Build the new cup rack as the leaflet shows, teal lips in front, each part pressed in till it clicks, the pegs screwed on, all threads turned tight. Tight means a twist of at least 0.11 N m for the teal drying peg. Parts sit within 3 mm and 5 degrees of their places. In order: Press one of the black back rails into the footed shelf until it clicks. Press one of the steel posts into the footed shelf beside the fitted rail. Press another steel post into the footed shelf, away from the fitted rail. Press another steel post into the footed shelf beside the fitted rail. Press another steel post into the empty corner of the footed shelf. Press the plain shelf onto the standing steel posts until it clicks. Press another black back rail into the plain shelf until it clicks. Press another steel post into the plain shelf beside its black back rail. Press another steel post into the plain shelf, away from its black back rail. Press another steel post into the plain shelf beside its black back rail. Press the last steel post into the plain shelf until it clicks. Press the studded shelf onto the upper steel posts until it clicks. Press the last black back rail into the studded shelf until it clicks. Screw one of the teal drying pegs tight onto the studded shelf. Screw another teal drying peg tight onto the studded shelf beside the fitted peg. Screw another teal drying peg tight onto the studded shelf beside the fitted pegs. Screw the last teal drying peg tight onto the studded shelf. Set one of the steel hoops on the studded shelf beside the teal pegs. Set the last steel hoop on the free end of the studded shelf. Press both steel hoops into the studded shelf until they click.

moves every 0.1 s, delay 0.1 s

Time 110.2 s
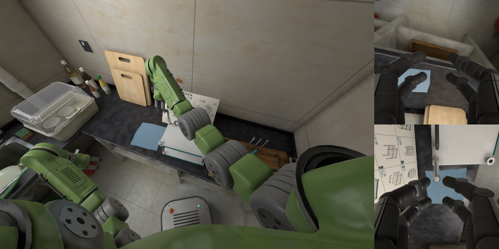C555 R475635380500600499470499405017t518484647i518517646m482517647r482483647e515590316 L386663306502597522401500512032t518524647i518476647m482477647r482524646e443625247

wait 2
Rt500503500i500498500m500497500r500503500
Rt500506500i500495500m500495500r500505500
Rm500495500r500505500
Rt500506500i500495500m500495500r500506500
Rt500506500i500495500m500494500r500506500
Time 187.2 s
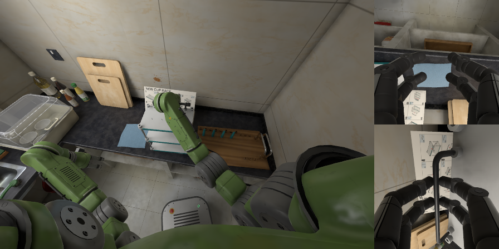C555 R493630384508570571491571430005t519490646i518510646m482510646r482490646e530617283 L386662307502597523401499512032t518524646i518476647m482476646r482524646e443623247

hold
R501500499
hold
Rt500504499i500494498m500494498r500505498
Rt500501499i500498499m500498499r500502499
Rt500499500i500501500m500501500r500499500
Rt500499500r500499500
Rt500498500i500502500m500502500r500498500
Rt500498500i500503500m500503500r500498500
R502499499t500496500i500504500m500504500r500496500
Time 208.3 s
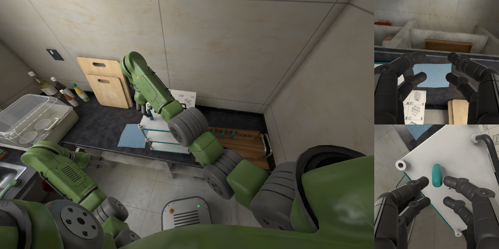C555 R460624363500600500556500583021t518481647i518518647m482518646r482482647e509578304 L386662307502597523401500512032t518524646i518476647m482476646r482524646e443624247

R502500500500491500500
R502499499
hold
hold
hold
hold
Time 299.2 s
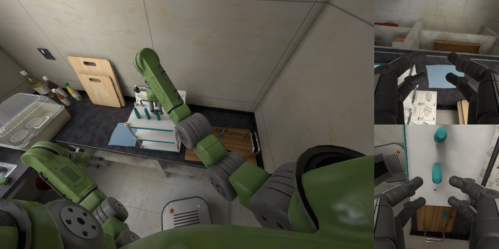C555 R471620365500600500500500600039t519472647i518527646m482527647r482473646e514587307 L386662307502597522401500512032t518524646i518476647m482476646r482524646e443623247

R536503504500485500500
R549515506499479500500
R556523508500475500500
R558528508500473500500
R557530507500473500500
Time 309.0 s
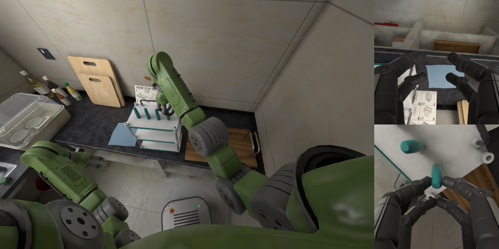C555 R484623361501600500569499572012t519487646i518515646m482505644r482493644e524582298 L386662307502597522401500512032t518524646i518476647m482476646r482524646e443624247

hold
R501501499
hold
hold
R500500497500517500500t500508497i500487495m500494497r500506498
R497499496500535500500t500512495i500481492m500488494r500512495
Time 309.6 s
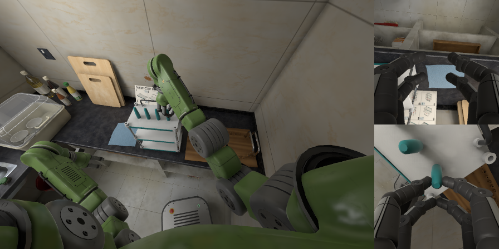C555 R484624361501600500570499572011t519487646i518515646m482505644r482493644e524583298 L386662307502597523401500512032t518524646i518476647m482476646r482524646e443624248

R494499496500549500500t500513494i500480491m500487493r500513494 Le500494499
R493499496500557500500t500514494e494505504
R492499498500560500500e494502504
R492499500500561500500e494499505
R493500502500561500500e494498506
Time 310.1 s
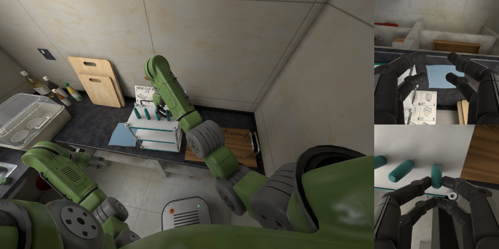C555 R481625359501600500600499495010t518488646i518514646m482505644r482494644e522586299 L386662307502597522401500512032t518524646i518476647m482476646r482524646e443624247

R494500504501561500500e495498505
R495499505501561500500e495498506
R497499507500562500500e495499507
R499499508500562501500e496499509 Le500497500
R500499508500562501500e498499508
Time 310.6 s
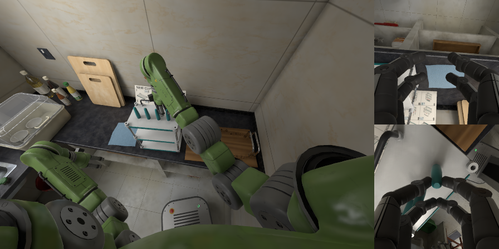C555 R477624362500600499541499409010t518488646i518514646m482505644r482494644e519584302 L386661307502597523401500512032t518524646i518476647m482476646r482524646e443623247

R503499508501561500500e499498506
R505500507500561500500e499499506
R506500507500561500500e501500505
R508499506500562500500e502500504
R509499504500561500500e503501502
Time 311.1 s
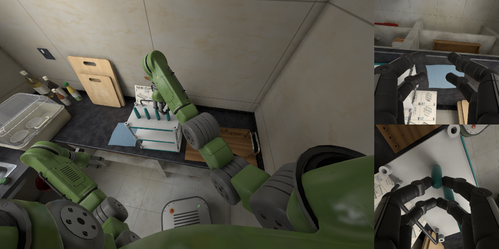C555 R478624367499600499437499422010t518488646i518514646m482505644r482494644e519584305 L386662307502597523401500512032t518524646i518476647m482476646r482524646e443623247

R510499502501561500500e504501500
R511499500500561500500e505501498
R511500498500562500500e505502499
R510500496500562500500e505503498
R509499494500561500500e504503496
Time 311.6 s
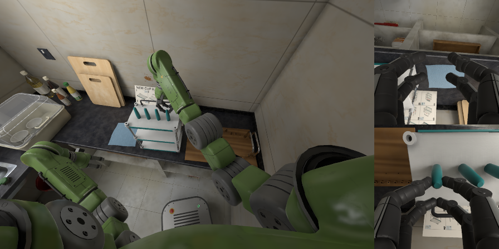C555 R482625368499600500402499521010t518488646i518514646m482505644r482494644e521585304 L386662307502597522401500512032t518524646i518476647m482476646r482524646e443623247

R508499492500561500500e504503495
R507500491500561500500e504504495
R505499490500562500500e503503495
R503499490500560500500e501504494
R501500491500554500500
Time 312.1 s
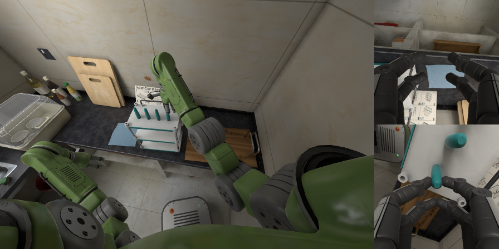C555 R486625365500600501475499597010t518488646i518514646m482505644r482494644e524587301 L386662307502597522401500512032t518524646i518476647m482476646r482524646e443623247

R500500492500544500500
R500499495500526500500
R501499498500510500500
hold
hold
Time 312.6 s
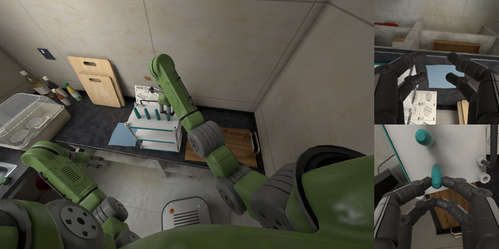C555 R485625362500600501537499593010t518488646i518514646m482505644r482494644e523589300 L386662307502597522401500512032t518524646i518476647m482476646r482524646e443623247

Rt500507497i500490496m500493497r500506497
R502499500500496500500t499500500i500499500m500499500r500501500
R502498502500482500500t500499500i500501500m500501500r500499500
R503496504500466500500t500499500i500502500m500502500r500499500
R502495506499451500500t500499500i500502500m500502500r500498500
R501494507499443500500t500498500i500502500m500503500r500497500
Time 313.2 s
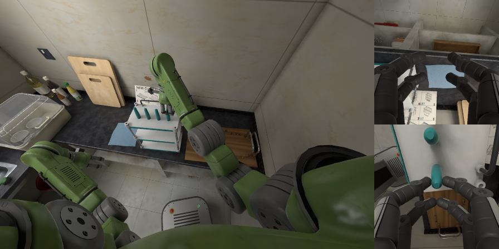C555 R486624363501600500513499599014t518485647i518516646m482507644r482492644e524588301 L386662307502597522401500512032t518524646i518476647m482476646r482524646e443623247

R499494507500440500500t500497500i500503500r500497500
R497495507500439500500i500501500m500507501r500495501
R495496506500438500500m500507501r500494501e495492506
R494497504500438501500t500499500m500507502r500494502e494497507
R493498502500439501500m500505501r500495501e494499505
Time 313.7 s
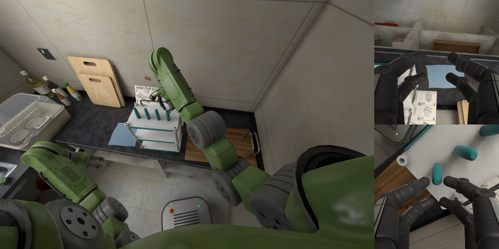C555 R484622367501600500420501559020t518483647i518518646m482513645r482487645e522580303 L386662307502597523401500512032t518524646i518476647m482476646r482524646e443623247

R492498501500439500500r500497501e494497504
R492499498500439500500e493499502
R493499496500438500500e494501502 Le499499501
R494499494500438500500r500499500e496501499
R494499493500439500500e497499498
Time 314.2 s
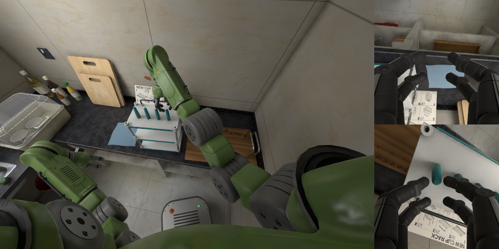C555 R480621368500600500411500455020t518482647i518518646m482518646r482483646e520579305 L386661307502597522401500512032t518524646i518476647m482476646r482524646e443623247

R496499491500439500500m500501500e498500497
R498499490500438500500e499501496
R500499490500438500500e501502495
R502499490500439500500e502502495
R504499490500439500500e503502495
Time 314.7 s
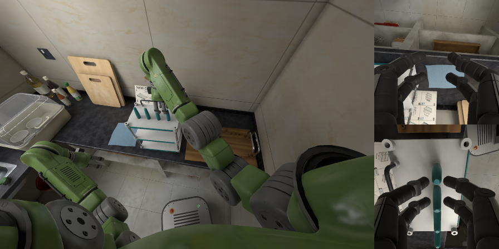C555 R477621364500600500501500400020t518482647i518518646m482519646r482482646e519580302 L386662307502597522401500512032t518524646i518476647m482476646r482524646e443623247

R505499490499438500500e504503495
R507499491499438500500e504503495
R509500493500438500500e505503496
R510500495500439500500e506502497
R510502497500439500500e506502498
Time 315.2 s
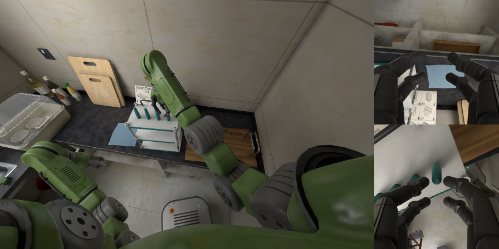C555 R479621360500600500590500456020t518482647i518518646m482519646r482482646e521582299 L386662307502597522401500512032t518524646i518476647m482476646r482524646e443623247

R511503499500438500500e506502500
R511505501500439500500e505502501
R509505502499446500500
R507504502500456500500
R504502501500474500500
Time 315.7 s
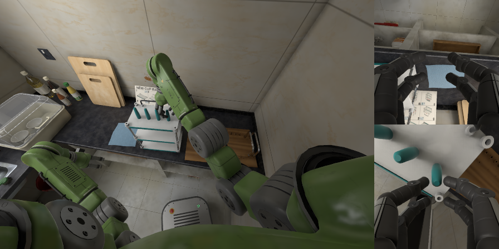C555 R484624360500600500582500557020t518482647i518518646m482519646r482482646e524582298 L386662307502597523401500512032t518524646i518476647m482476646r482524646e443623247

R502501500500490500500
hold
hold
Rt500503500i500498500m500498500r500502500
R502499499500501500500t500505500i500496500m500496500r500504500
R502499498500502500500i500495500
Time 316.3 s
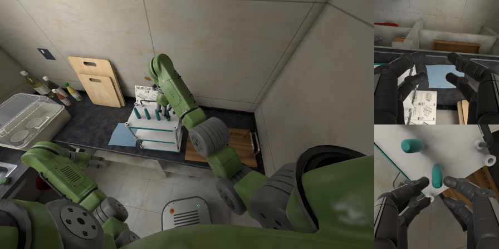C555 R484625361500600500567500574019t518482647i518518646m482519646r482482646e525581297 L386662307502597523401500512032t518524646i518476647m482476646r482524646e443623247

R501499498500503501500t500505500i500495500m500496500r500504500
R501499498500503501500t501500500i500501500m500496500r500504500
R501499498500506500500t500501499i500497499m500499500r500501500
R499500497500519500500t500506497i500490496m500493497r500507497e497508502 Le499499501
R496500496500534500500t500512495i500482493m500487494r500513494
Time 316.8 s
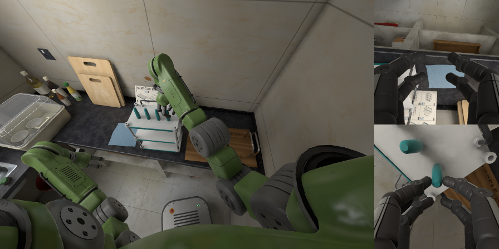C555 R484624360500600500571500570014t519486647i518516647m482513646r482487646e525582297 L386662307502597522401500512032t518524646i518476647m482476646r482524646e443623247

R494500496500548500500t500514494i500479491m500483492r500517492
R493499497500557500500m500488494r500512494e493506502
R492499499500560500500t500513494e493501503
R492499501500561500500i500480491e493499504 L501499499
R493499502500561500500e493500506 Le499500501
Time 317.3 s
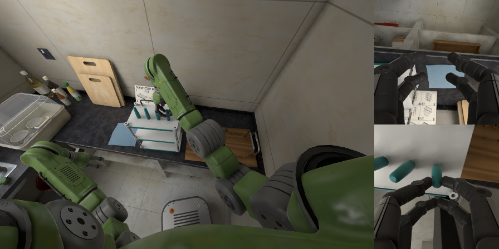C555 R481624359500600500600500493010t518488646i518514646m482506643r482495643e522585298 L386662307502597522401500512032t518524646i518476647m482476646r482524646e443622247

R494499504501561500500e493500507 Le499499501
R495499506501561500500e494499507 Le499498501
R497499507500561500500e495499508 Le500498500
R499499508500561500500e496499509
R501499508500561500500e497498508
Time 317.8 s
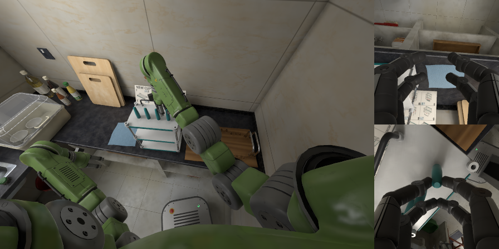C555 R477624362500600500540500408010t518488646i518514646m482506643r482495643e519584302 L386661307502597523401500512032t518524646i518476647m482476646r482524646e444621247

R503499508501561500500e499498507 Le499499501
R505499508501561500500e500498507
R507499507501561500500e501499506
R508499505500561500500e502499505
R509499504500561500500e503499504
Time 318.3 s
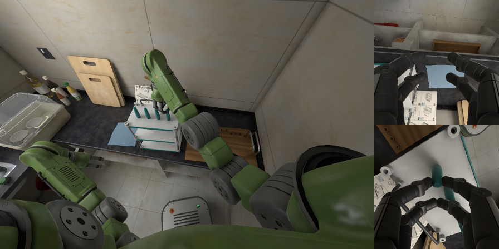C555 R478624367500600500436500423010t518488646i518514646m482506643r482495643e519583305 L387661307502597522401500512032t518524646i518476647m482476646r482524646e444621247

R510499502500562500500e504500502
R511499500500562500500e505501500
R511499498500561500500e505502499
R510499496500561500500e505502497
R510499494500561500500e505502495
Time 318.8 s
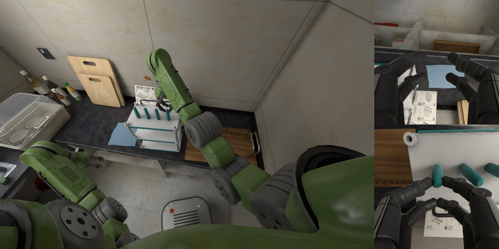C555 R483624368500600500402500522010t518488646i518514646m482506643r482495643e521584305 L386661307502597522401500512032t518524646i518476647m482476646r482524646e444621247

R508499492500561500500e505502494
R507499491500561500500e504501494
R505499490500561500500e503501494
R503499490500560500500e501504495
R501499490500554500500
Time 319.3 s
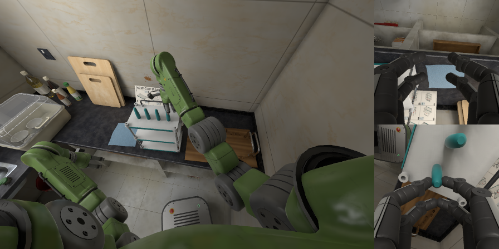C555 R486625364500600500475500597010t518488646i518514646m482506643r482495643e524586301 L386662307502597522401500512032t518524646i518476647m482476646r482524646e444621247

R500499492500544500500
R500499495500526500500
R501499497500510500500
hold
hold
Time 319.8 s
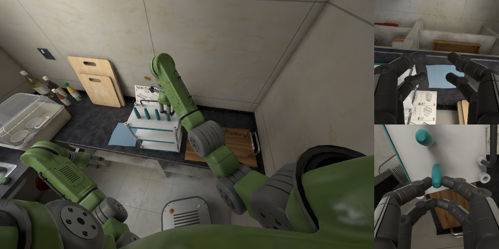C555 R485624362500600500537500593010t518488646i518514646m482506643r482495643e524589300 L386662307502597522401500512032t518524646i518476647m482476646r482524646e444621247

Rt501510496i500484494m500492497r500508497
R502498499500496500500t500503499i500495498m500497499r500503499
R502497501500482500500t500499500i500501500m500501500r500499500
R502496504500465500500t500499500i500501500m500501500r500499500
R502494507500451500500t500498500i500501500m500502500r500498500 Le498505502
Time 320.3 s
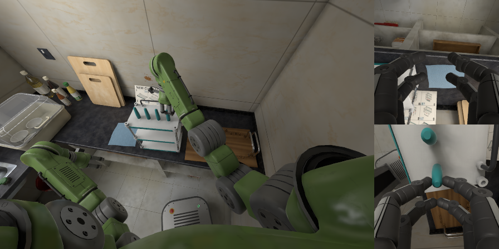C555 R485624362500600500521500598013t518487646i518516647m482507643r482493643e524588300 L386662307502597522401500512032t518524646i518476647m482476646r482524646e444621247

R501494508500443500500t500498500i500502500m500502500r500498500
R499495507500440500500t500497500m500503500r500497500
R497495507500439501500m500504501r500496501
R495496506500439501500t500498500m500506502r500494502e495494508 Le499499501
R494497504500438500500m500506502r500493502e494498507
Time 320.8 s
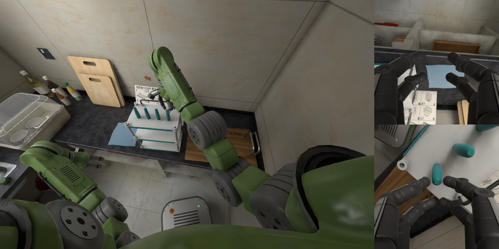C555 R484621367500600500427500568019t518483646i518518647m482511644r482490644e523580303 L386661307502597523401500512032t518524646i518476647m482476646r482524646e443622247

R494499502500438500500t500499500m500506502r500494502e493500506 Le500498501
R492499500500438500500r500495501e494498503
R492499498500439500500m500503501r500497501e494499502 Le499503501
R493499496500439500500e495499500
R494499495500439501500
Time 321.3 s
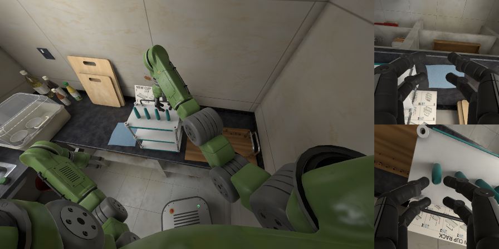C555 R480620368501600500406501465020t518482646i518518647m482518646r482482646e520578305 L386661307502597522401500512032t518524646i518476647m482476646r482524646e443621247

R494499494500439501500t500499500
R496500491500438500500
R498499490500438500500
R500499489500439500500
R501499489500439500500
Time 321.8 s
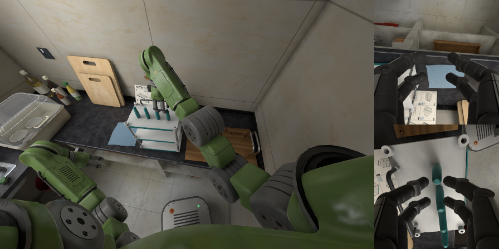C555 R477620364500600500490500401021t518481646i518518647m482518646r482482646e519574302 L386661307502597522401500512032t518524646i518476647m482476646r482524646e443622247

R504499490500438500500
R506500491500438500500
R507500492500439501500
R508500493500439500500
R510500495500438500500
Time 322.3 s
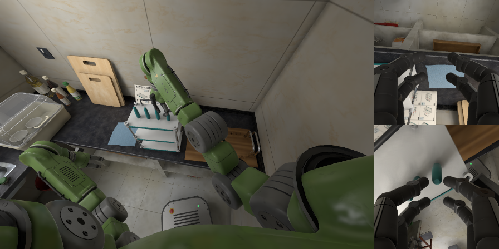C555 R479620360500600500584501445021t518481646i518518647m482518646r482482646e521576298 L386661307502597522401500512032t518524646i518476647m482476646r482524646e443622247

R511502497499438500500
R511503499499439500500
R510505501500440500500
R509505502500445500500
R507505502500455500500
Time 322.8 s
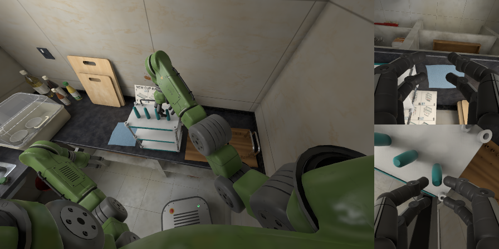C555 R483622360500600500587500549021t518481647i518518647m482518646r482482646e524577297 L386661307502597522401500512032t518524646i518476647m482476646r482524646e443622247

R505502501500473500500
hold
hold
hold
Rt500505500i500494500m500496500r500504500
R501500499500501500500e499506502 Le499499501
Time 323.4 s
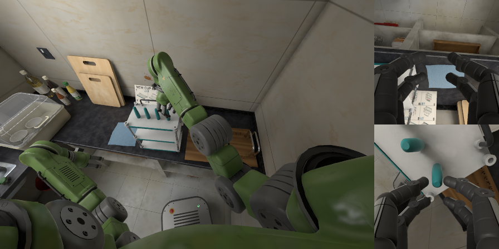C555 R484623360500600500567500575021t518481646i518518647m482518646r482482646e525578297 L386661307502597522401500512032t518524646i518476647m482476646r482524646e443622247

R501500499500502500500t500505500i500494500m500495500r500504500e499507502
R501500498500502500500t500504500i500500499m500495500r500505500e499507502 Le499499501
R501499498500503501500t500503499i500493498m500496499r500504499e499505501 Le499498501
R500499498500506500500t500508497i500485494m500490496r500511496e499505502 Le500498500
R499499497500519500500t500512494i500477490m500484492r500516492
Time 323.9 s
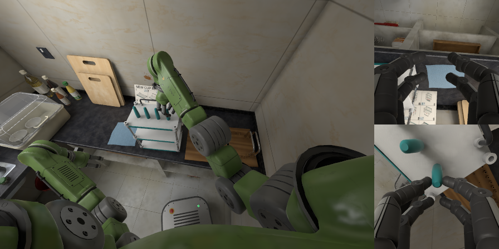C555 R484622360500600500570500572013t518487647i518515647m482511646r482488646e525580297 L386660307502597522401500512032t518524646i518476647m482476646r482524646e443620247

R496499496500534500500
R494499496500548500500t501514494i500477490m500488494r500512494
R493499496501557500500
R492499498501560500500e493505503
R491499500500561500500t500514494e494500505
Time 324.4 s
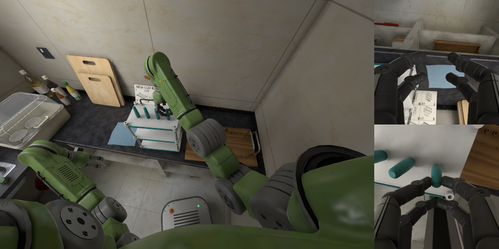C555 R481622359500600500600500504010t518487646i518513647m482506643r482494643e522584298 L386660307502597522401500512032t518524646i518476647m482476646r482524646e443620247

R492499503500561500500e494497505
R494499505500561500500e494499507 Le499499501
R495499506501561500500e495499507
R497499507501561500500
R499499508501561500500e496499508
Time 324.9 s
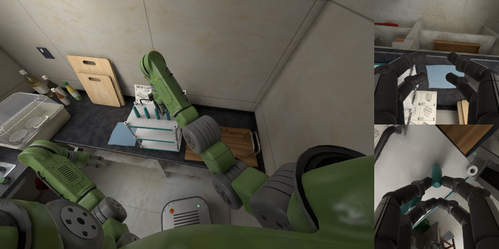C555 R477622362501600500549500413010t518488646i518513647m482506643r482495643e519583301 L386660307502597522401500512032t518524646i518476647m482476646r482524646e444620247

R501499509500561501500e498496508
R503499508500561501500e499497507
R505499508501561500500e500499507
R507499507501561499500e501499506
R508499505500561500500e502499505
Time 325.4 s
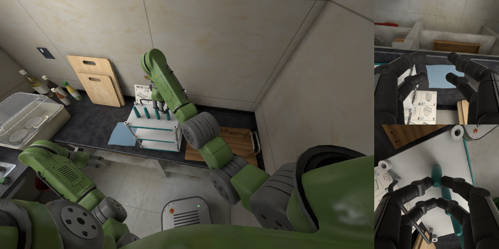C555 R478623366500600500445500416010t518488646i518513647m482506643r482495643e519583304 L386660307502597523401500512032t518524646i518476647m482476646r482524646e444620247

R510499504500562500500e504500503
R511499502500561500500e504500502
R511499500500561500500e505501500
R511499498500561500500e505502498
R511499495500561500500e505502497
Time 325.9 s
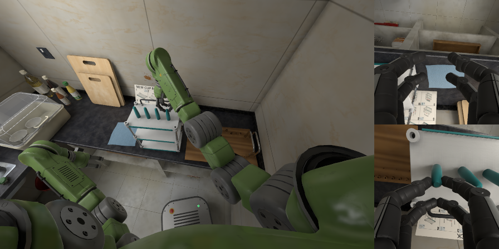C555 R482623368500600500401500511010t518488646i518513647m482506643r482495643e521583305 L387660307502597522401500512032t518524646i518476647m482476646r482524646e444620247

R510499493500561500500e505501495
R508499492500561500500e504501494
R507499490500561500500e504500494 Le498505502
R505499489500561500500e503501493
R503499489500560500500
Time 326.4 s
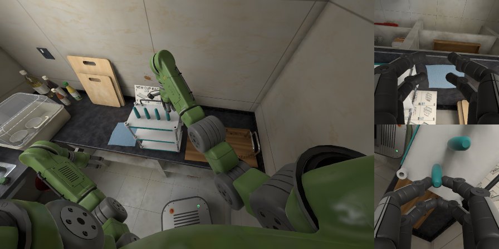C555 R486623365500600500464500593010t518488646i518514647m482506643r482495643e523584302 L386660307502597523401500512032t518524646i518476647m482476646r482524646e444620247

R501499490499554500500
R500499492499544500500
R500499494500526500500
R501499497500510500500
R501499498
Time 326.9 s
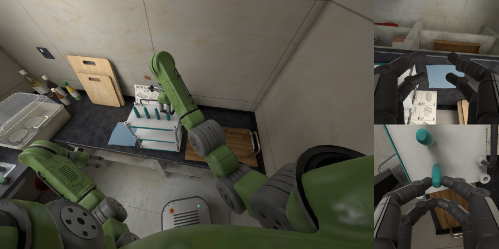C555 R485623362500600500537500593010t518488646i518514647m482506643r482495643e524588300 L386660307502597522401500512032t518524646i518476647m482476646r482524646e443621247

hold
Rt501510495i500483492m500491496r500508496
R501499498500499500500t500503499i500494498m500497499r500503499
R502500499500496500500t500499500i500501500m500501500r500499500
R502500501500484500500t500499500i500501500m500501500r500499500
R502501503500470500500t500498500i500501500m500502500r500498500
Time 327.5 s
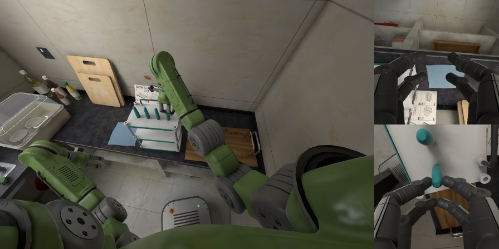C555 R485623362500600500533500594013t518487647i518515648m482507644r482493644e523588300 L386660307502597522401500512032t518524646i518476647m482476646r482524646e443621247

R502502505500457500500t500498500i500502500m500502500r500498500
R501502507500450500500t500494500i500505500m500506501r500494501
R500502507500447501500i500505499m500509502r500491502e500487504 Le499501501
R499502507500446501500i500503499m500509502r500491502
R497501506500446500500m500507502r500493502
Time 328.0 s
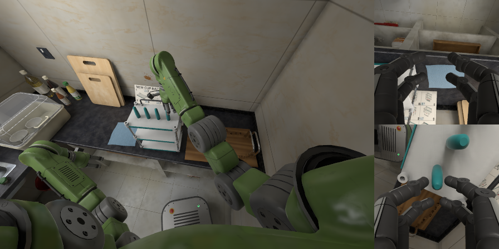C555 R485625365500600499453501589024t518481647i518520647m482514645r482486645e523585302 L386661307502597522401500512032t518524646i518476647m482476646r482524646e443622247

R496502504500447500500i500499500e495497505
R495501503500447501500m500503501r500497501e495502505
R494502502500448501500e495503505 Le499501501
R494501501501453500500e495501504 Le499498501
R495501500501461500500e496500501
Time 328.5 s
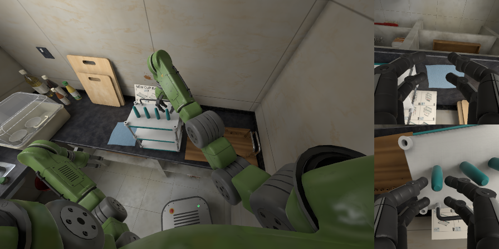C555 R482625368500600499401500514024t518480647i518520647m482520647r482481646e522581304 L386660307502597522401500512032t518524646i518476647m482476646r482524646e443621247

R498500499500476500500e498500501
hold
hold
R502499499
Rt500503500i500496500m500497500r500503500
Rt500505500i500494500m500495500r500505500
